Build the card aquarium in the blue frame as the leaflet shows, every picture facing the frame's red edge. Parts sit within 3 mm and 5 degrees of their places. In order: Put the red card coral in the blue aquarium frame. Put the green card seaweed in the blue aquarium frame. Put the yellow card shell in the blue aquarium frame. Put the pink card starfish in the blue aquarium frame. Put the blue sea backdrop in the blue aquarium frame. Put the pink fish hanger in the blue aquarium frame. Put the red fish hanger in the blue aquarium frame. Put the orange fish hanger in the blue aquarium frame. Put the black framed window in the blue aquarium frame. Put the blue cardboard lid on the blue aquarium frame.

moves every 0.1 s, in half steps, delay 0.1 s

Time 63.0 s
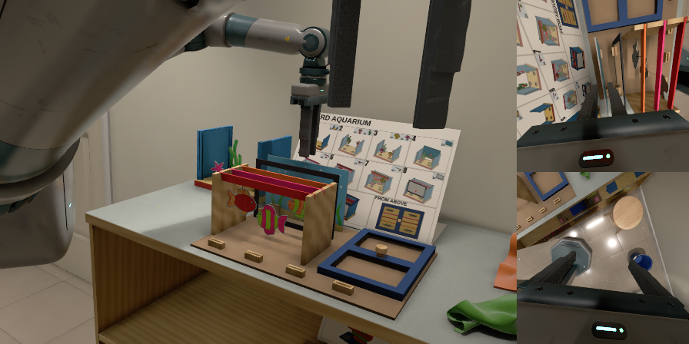C515 R533515350500600499535500406128e502483280 L539562514500600500444500417024e460488545

hold
hold
L498516501
L496534502
L496560502
L496574502
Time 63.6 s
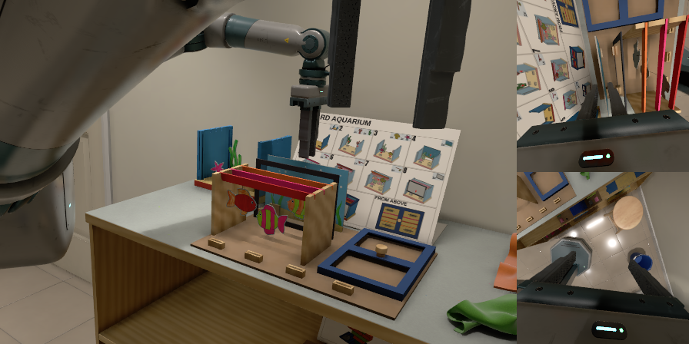C515 R533515350500600499535500406128e502483280 L539564514500600500444500417024e460489546

L498570501e512530503
L498554501
L497532499
hold
hold
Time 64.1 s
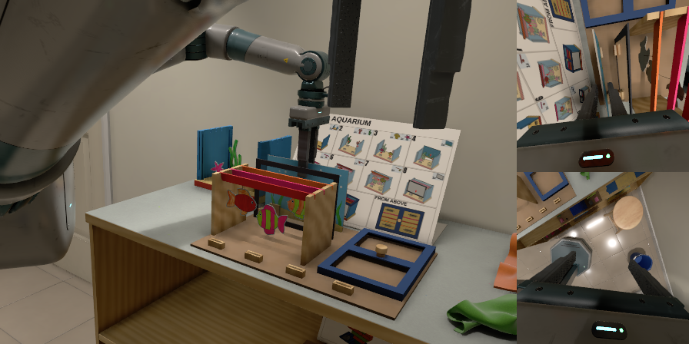C515 R533515350500600499535499406128e502483280 L539576514500600500444500417024e461494547

L498500501500500500476
L498498501
hold
hold
hold
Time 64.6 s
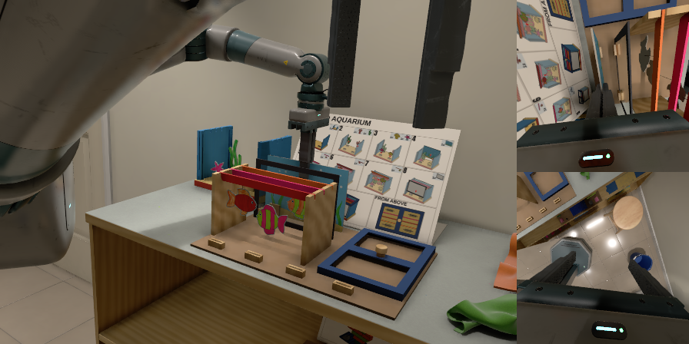C515 R533515350500600499535500406128e502483280 L538577514500600500444500417002e461494547

hold
L498482501
L498462501
L498424501
L496390502
L495360504
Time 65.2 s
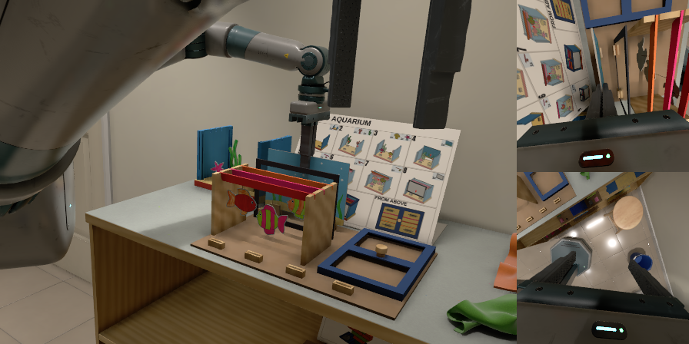C515 R533515350500600499535499406128e502483280 L538570514499600500444499417002e461492547

L493340510e483432477
L487332526e477432480
L481332544e472434482
L471344571
L462358594500502500500
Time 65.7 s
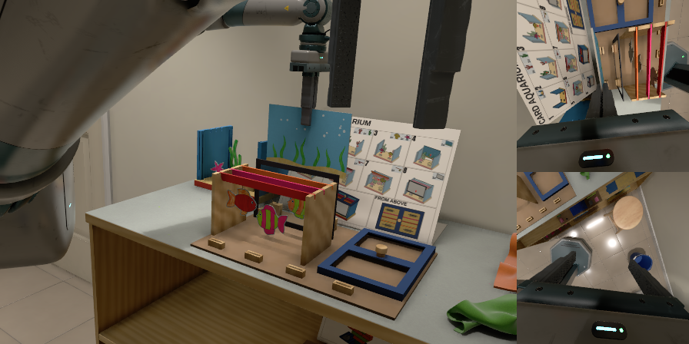C515 R533515350500600499535500406128e502483280 L537540518500600500443500418002e456480544

L452380616
L444398633
L440416644502502499500
L437428652e460492518
L436434654503502501500e468492512
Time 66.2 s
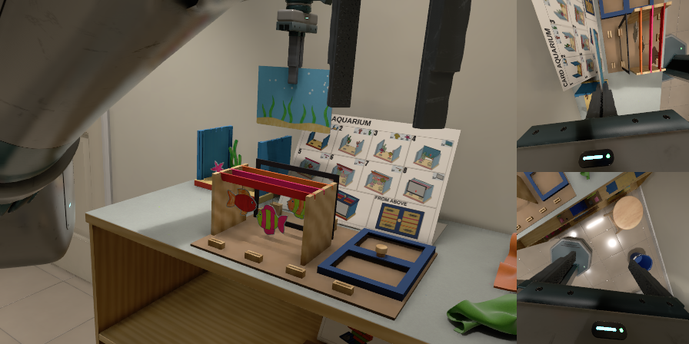C515 R533515350500600499535500406128e502483280 L528519542500600500442500418002e447475546

L437438656501502502500e480494505
L437440656e495494498
L437446656503502501500
L437466656503502501500
L437490652
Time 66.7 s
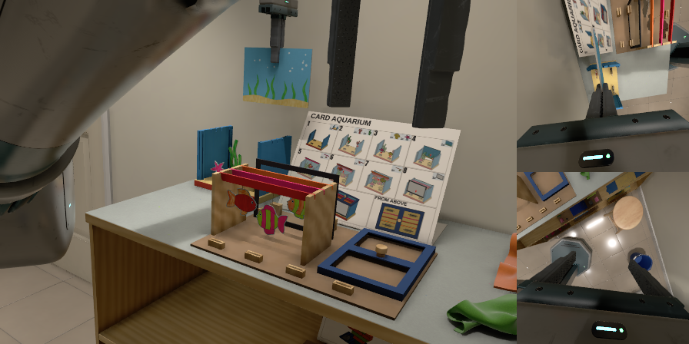C515 R533514350500600499535499406128e502483280 L517507572500600499441499419002e442473548

L444534633503502501500
L455572609
L469604576
L479618549
L487604524
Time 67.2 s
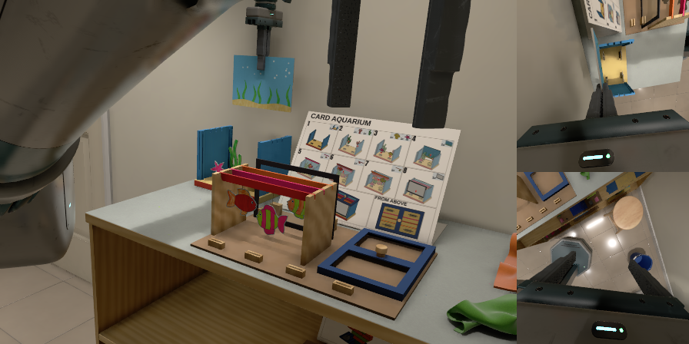C515 R533514350500600499535499406128e502483280 L508517595499600500440500420002e442479552

L493580508
L496546500
hold
hold
L499500498
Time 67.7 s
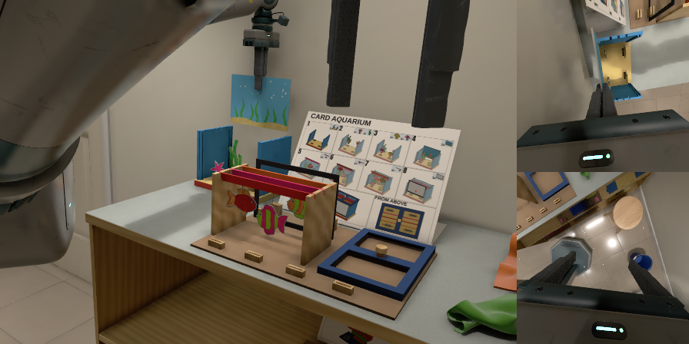C515 R533514350500600499535499406128e502483280 L507530597500600500440500420002e435486559

hold
hold
L497498499
hold
L497498497
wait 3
L497500497
L497504497
L497508497
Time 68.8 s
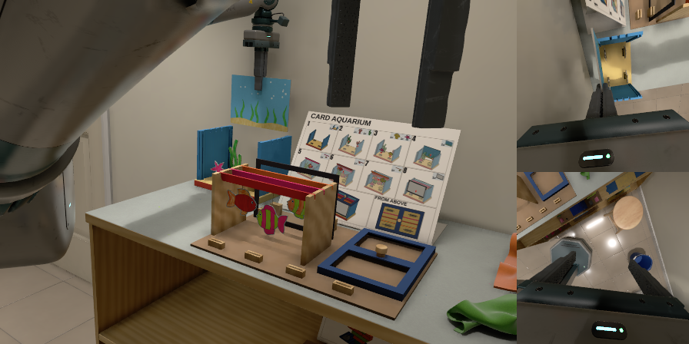C515 R533514350500600499535499406128e502483280 L508530597500600500440500420002e435487559

L497510499
L497512499
L497512499
L499510498
L499510498
